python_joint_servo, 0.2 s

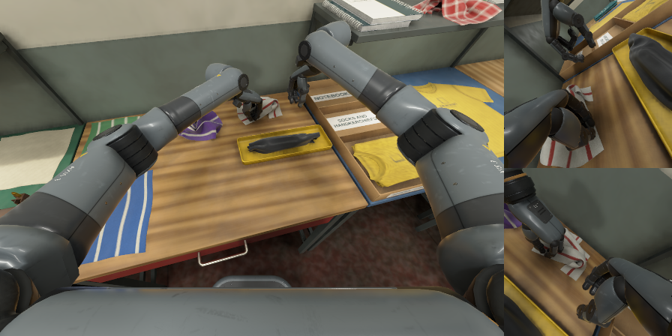R joints 68 39 -52 64 71 -75 15, 720 -165 875, -28 -3 -96, 90 34 -27, 27, tips 17 25 124, 25 69 124, 6 69 124, -13 40 66. L joints 66 21 -54 54 76 -54 -20, 725 -1 796, 1 0 -100, -56 83 -1, 0, tips 17 -41 122, 24 -57 124, 6 -56 124, -13 -40 66. Torso joints 561. Base. Head 0 55. Camera 122 0 1305, 57 0 -82, 0 -100 0
right.servo_j([1.188, 0.678, -0.906, 1.123, 1.234, -1.303, 0.270])
right.gripper.move(0.027)
right.move_thumb(0.017, 0.025, 0.124)
right.move_index(0.025, 0.069, 0.124)
right.move_middle(0.006, 0.069, 0.124)
right.move_ring(-0.013, 0.040, 0.066)
left.servo_j([1.156, 0.373, -0.947, 0.947, 1.321, -0.939, -0.355])
left.gripper.move(0.000)
left.move_thumb(0.017, -0.041, 0.122)
left.move_index(0.024, -0.057, 0.124)
left.move_middle(0.006, -0.056, 0.124)
left.move_ring(-0.013, -0.040, 0.066)
torso.move(0.561)
base.move(0.000, 0.000, 0.000)
head.move(-0.001, 0.959)

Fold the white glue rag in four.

right.servo_j([1.189, 0.676, -0.907, 1.119, 1.234, -1.303, 0.268])
right.gripper.move(0.028)
left.servo_j([1.160, 0.366, -0.946, 0.930, 1.325, -0.938, -0.364])
left.move_thumb(0.017, -0.042, 0.123)
left.move_index(0.024, -0.055, 0.125)
left.move_middle(0.006, -0.053, 0.125)
left.move_ring(-0.013, -0.040, 0.067)
base.move(0.000, 0.000, -0.001)
